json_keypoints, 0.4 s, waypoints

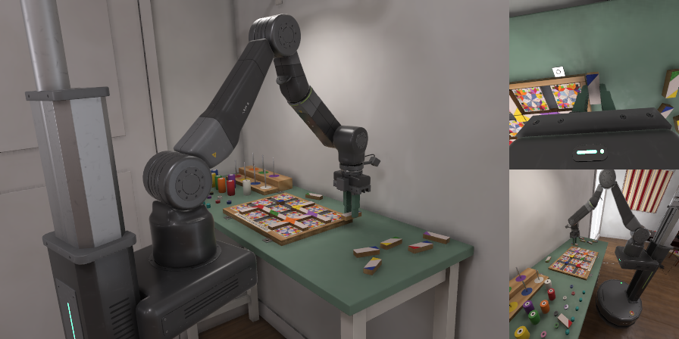R 579 -146 45, 1 1 -100, -32 -95 -1, 21. Base. Camera -456 -707 478, 72 65 -24, 66 -75 -6
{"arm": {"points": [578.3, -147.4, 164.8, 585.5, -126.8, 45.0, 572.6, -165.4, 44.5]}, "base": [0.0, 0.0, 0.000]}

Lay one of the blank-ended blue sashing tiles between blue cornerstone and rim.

{"arm": {"points": [586.9, -32.7, 181.0, 598.4, -23.0, 61.5, 583.3, -36.1, 60.7]}, "base": [0.4, -0.1, -0.001]}
